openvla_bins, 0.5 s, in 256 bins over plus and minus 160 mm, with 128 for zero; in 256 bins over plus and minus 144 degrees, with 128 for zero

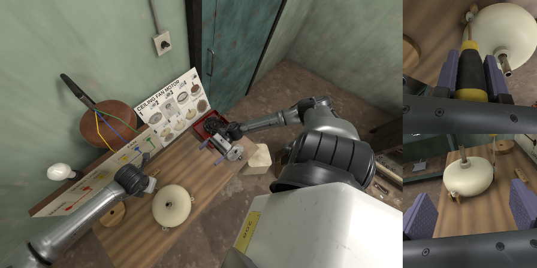R 35 99 700, -73 65 -21, -68 -66 32, 92. L -218 216 620, 0 44 90, 98 20 -10, 29. Base. Camera 1674, 0 -44 -90

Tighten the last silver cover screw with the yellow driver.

128 128 128 128 128 128 250 129 128 128 128 104 78 0 128 128 128
